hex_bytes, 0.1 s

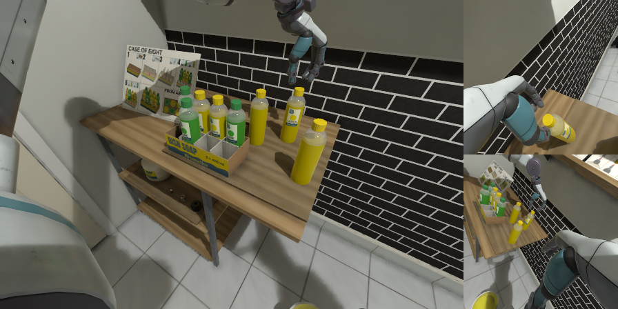R 377 108 115, 0 100 0, 1 0 100, 119, tips 21 -14 152, 30 130 154, 6 130 155. L 220 198 605, -1 100 0, -88 -1 -47, 48, tips 21 -24 153, 30 -92 155, 5 -92 154. Base. Camera 451, 0 65 76, 100 0 0

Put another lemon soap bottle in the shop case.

8008008008008008000008008008008008008008008008008047FA80880080080097D800800800800800800800800800800800800
